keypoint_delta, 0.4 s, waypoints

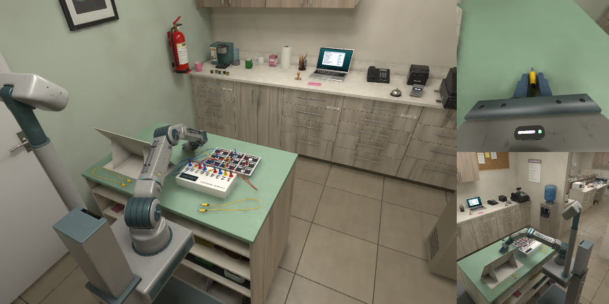R -340 981 1443, -58 64 51, 66 0 75, 22. Base. Camera 996, -3 58 81, 100 6 0

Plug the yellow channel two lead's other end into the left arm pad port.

R500501500515500515487500483 B500500500
